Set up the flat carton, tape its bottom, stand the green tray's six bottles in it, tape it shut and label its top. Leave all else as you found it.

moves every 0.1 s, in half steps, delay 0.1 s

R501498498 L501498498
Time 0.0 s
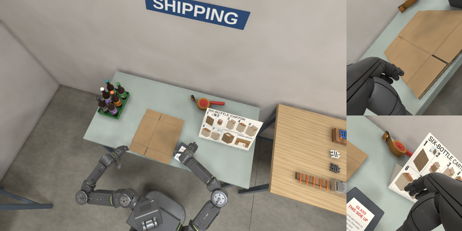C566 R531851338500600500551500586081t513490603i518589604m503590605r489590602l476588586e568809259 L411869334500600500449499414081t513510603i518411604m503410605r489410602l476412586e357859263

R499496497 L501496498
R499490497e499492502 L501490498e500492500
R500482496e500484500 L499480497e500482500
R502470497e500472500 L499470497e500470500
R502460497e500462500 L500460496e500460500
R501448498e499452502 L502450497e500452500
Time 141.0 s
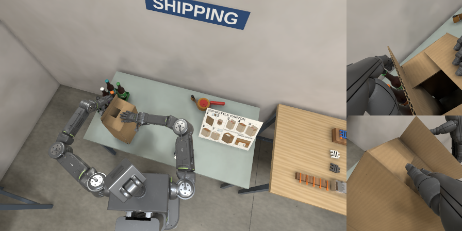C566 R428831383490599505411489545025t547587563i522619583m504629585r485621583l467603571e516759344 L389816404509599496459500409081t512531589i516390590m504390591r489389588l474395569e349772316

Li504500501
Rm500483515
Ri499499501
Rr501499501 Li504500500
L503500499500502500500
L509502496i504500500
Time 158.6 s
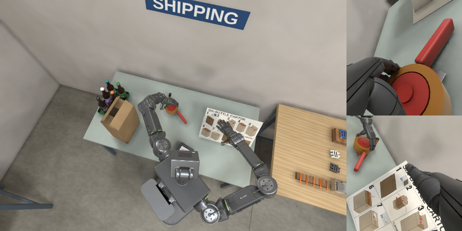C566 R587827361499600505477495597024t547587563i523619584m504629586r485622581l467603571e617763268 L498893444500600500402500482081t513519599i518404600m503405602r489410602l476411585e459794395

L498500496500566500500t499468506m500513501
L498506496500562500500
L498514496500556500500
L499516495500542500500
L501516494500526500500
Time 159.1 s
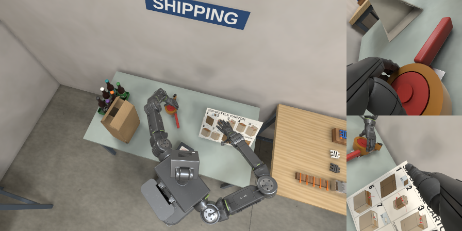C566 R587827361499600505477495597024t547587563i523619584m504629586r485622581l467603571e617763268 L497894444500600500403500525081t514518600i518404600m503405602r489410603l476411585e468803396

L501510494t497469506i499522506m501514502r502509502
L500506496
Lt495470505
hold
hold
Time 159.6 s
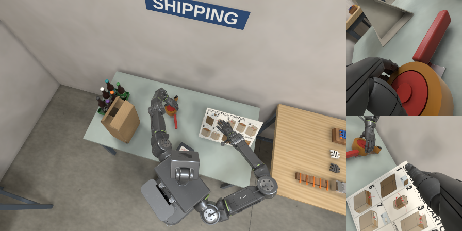C566 R587827361499600505477495597024t547587563i523619584m504629586r485622581l467603571e617763268 L498896443500600500407500536081t514518600i517403600m503404602r489410603l476411585e474810395

hold
Lt495471506i500522506
L499502495t498486505i500510504m500507502r501504501
Lt500499500i499500500m500499500r500499500
Lt500500499i500499499m500499499r500499499l500499499
L498502496t500500499i500498499m500498499r500498499l500498499
Lt500501499i500499499m500498498r500498499l500497498
Lt500502498i500498498m500497497r500497498l500496497
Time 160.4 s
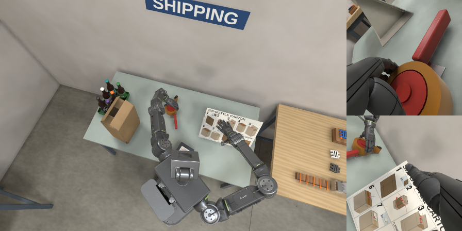C566 R587827361499600505477495597024t547587563i523619584m504629586r485622581l467603571e617763269 L497897443500600500407500536081t515520598i517400598m503402601r488408602l476410584e474810395

Lt500508493i501492493m500492493r501489493l500492493
Lt496512488i501489490m500489491r501482487l498486486
Lt498508492i501492493r501485489
Li500497498
Lt500501500r500497497l499496495
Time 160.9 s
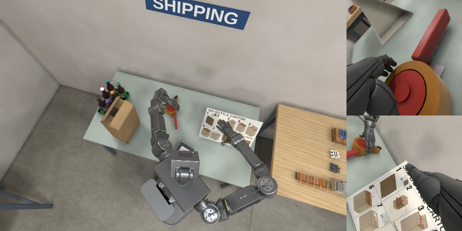C566 R587827361499600505477495597024t547587563i523619584m504629586r485622581l467603571e617763268 L497897443500600500407500536081t512531589i518390589m503391592r489392590l475399575e474810395

Lr500499499
hold
hold
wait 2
L499490497
L499478497
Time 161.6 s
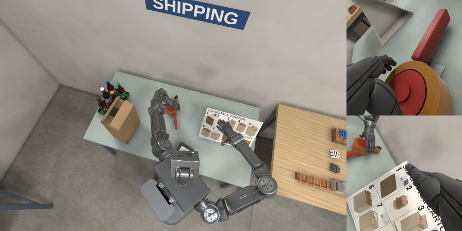C566 R587827361499600505477495597024t547587563i523619584m504629586r485622581l467603571e617763268 L497897443500600500407500536081t512532589i517390590m503390591r489389588l475396571e474810395

L499462497
L500444496
L500432496
L500424496
L500428496
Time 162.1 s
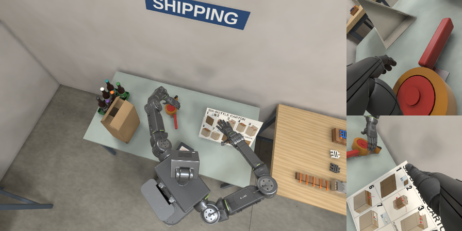C566 R587827361499600505477495597024t547587563i523619584m504629586r485622581l467603571e617763268 L497889444500600500407500536081t512532589i517390590m503390591r489389588l475396571e468802396

L500438496
L500456496
L500474496
hold
hold
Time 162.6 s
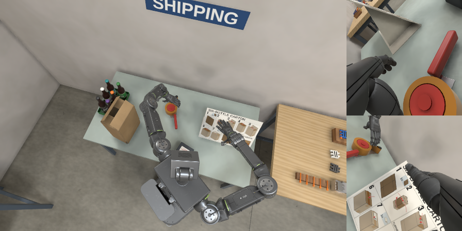C566 R587827361499600505477495597024t547587563i523619584m504629586r485622581l467603571e617763268 L497880443500600500407500536081t512532589i517390590m503390591r489389588l474396571e462794396

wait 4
L502496497
hold
hold
hold
L499496497
R499494497 L499492497
R499482497e499484502 L499480497e500490500
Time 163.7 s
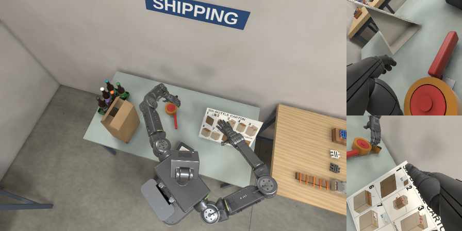C566 R587827361499600505477495597024t547587563i523619584m504629586r485622581l467603571e617763268 L498880443500600500407500536081t512532589i517390590m503390591r489389588l474396571e461793396

R499462497e499468502 L499462497e498472499
R500444496e500452500 L499442497e494454499
R499436495e500446500 L499434495e496446500
R499436495e499444502 L499434495e498442499
R499440497e501446503 L500438496e502446501
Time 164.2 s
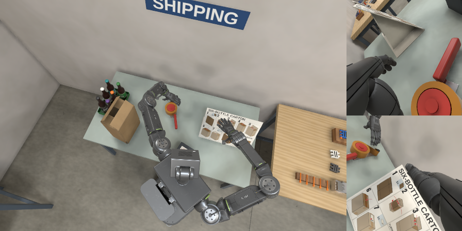C566 R587819361499600505477495597024t547587563i523619584m504629586r485622581l467603571e617757268 L498872443500600500407500536081t512532589i517390590m503390591r489389588l474396571e460788396

R499442497e500446504 L499442497e506446501
R499444497e500446504 L499442497e506446501
R499444497e500444504 L499442497e508446502
R499450497e499446506 L500450496e512448503
Re499462506 L500464496e512464503
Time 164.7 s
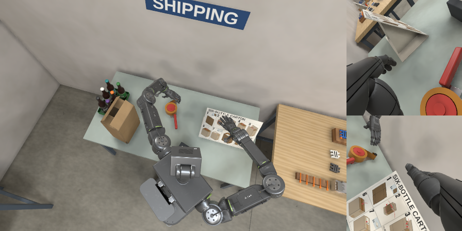C566 R587809361499600505477495597024t547587563i523619584m504629586r485622581l467603571e617746268 L498861444500600500407500536081t512532589i517390590m503390591r489389588l474396571e460777396

hold
hold
R499496497
hold
hold
